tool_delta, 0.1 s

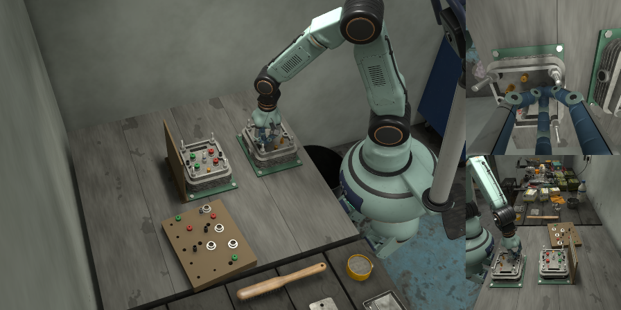R 114 1192 1197, 0 100 0, -97 0 25, 0, tips 0 -4 146, 6 4 146, -5 3 146. Base. Camera 1287, 0 73 69, 100 -1 0

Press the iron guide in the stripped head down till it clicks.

R500500516500500500503t500512494i485491491m515490490 B500500500
